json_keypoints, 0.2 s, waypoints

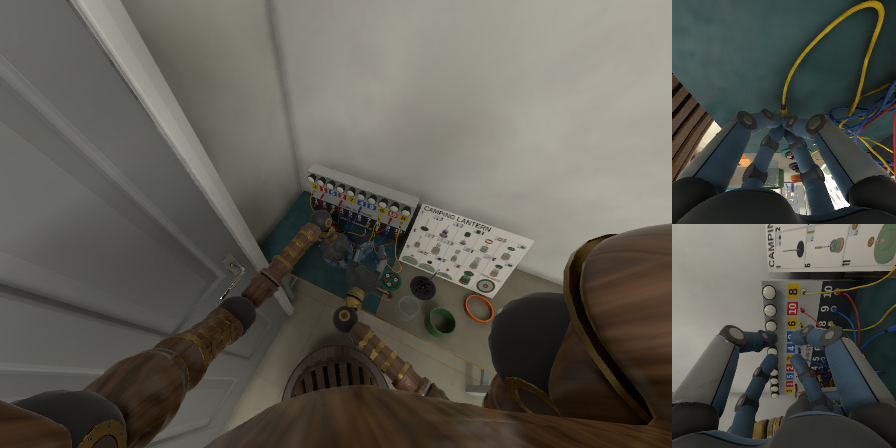R 496 -241 215, 81 -59 0, 42 57 -71, 35, tips 0 -27 179, 27 0 179, 0 28 179, -27 0 179. L 543 -133 43, -23 -30 -93, 96 7 -26, 0, tips 0 9 179, 15 -2 179, 2 -8 178, -10 -1 179. Base. Head -10 54. Camera 106 -14 983, 57 -11 -81, -18 -98 0
{"right": {"points": [398.9, -170.7, 214.9, 484.4, -257.0, 234.6, 507.3, -225.6, 195.5], "thumb": [0.0, -27.2, 179.2], "index": [27.3, -0.3, 179.3], "middle": [0.1, 27.6, 179.1], "ring": [-26.9, 0.1, 178.7]}, "left": {"points": [570.5, -97.5, 154.3, 552.3, -132.4, 40.4, 533.0, -133.8, 45.7], "thumb": [0.0, 8.8, 179.0], "index": [15.2, -2.5, 179.4], "middle": [1.8, -7.9, 178.3], "ring": [-9.9, -0.7, 179.4]}, "base": [0.0, 0.0, 0.000], "head": [-0.183, 0.948]}

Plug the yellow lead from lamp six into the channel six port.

{"right": {"points": [398.9, -170.7, 214.8, 484.4, -257.1, 234.6, 507.4, -225.6, 195.5], "index": [27.4, -0.3, 179.2], "middle": [0.2, 27.7, 179.0], "ring": [-27.1, 0.1, 178.7]}, "left": {"points": [572.1, -96.7, 164.5, 554.2, -131.6, 50.7, 534.8, -133.1, 56.0], "thumb": [0.0, -7.5, 168.8], "index": [-8.1, 0.1, 164.2], "middle": [0.0, 13.6, 164.0], "ring": [13.6, 0.3, 164.0]}, "head": [-0.182, 0.947]}
